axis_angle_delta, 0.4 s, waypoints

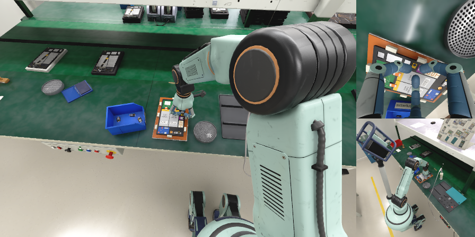R 453 228 39, 1 0 -100, -99 13 -1, 18, tips 0 -17 133, 15 8 132, -15 9 132. Base. Head 5 58. Camera 50 216 636, 53 5 -85, 9 -100 0

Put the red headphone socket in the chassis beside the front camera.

position: -11.7 -8.8 6.4; rotation: 0.01 0.02 -1.00 17.8; gripper: 3.0; thumb: 0.0 -0.6 0.0; index: 0.5 0.3 0.0; middle: -0.6 0.3 0.0
base: 0.0 0.0 0.0
